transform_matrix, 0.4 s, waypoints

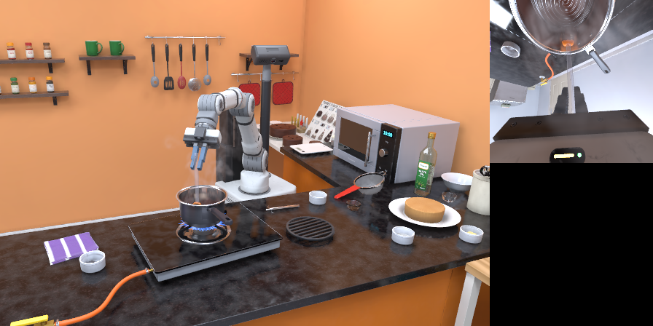R 572 -569 315, 50 -49 -71, 70 72 0, 11. Base. Camera 1650 -1088 740, -79 51 -33, 54 84 2
matrix: -0.513 0.697 0.501 0.572 0.496 0.717 -0.490 -0.569 -0.701 -0.003 -0.713 0.315; gripper: 0.011
base: 0.000 0.000 0.000

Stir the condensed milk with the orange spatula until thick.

matrix: -0.513 0.697 0.501 0.568 0.496 0.717 -0.490 -0.565 -0.701 -0.003 -0.713 0.321; gripper: 0.000
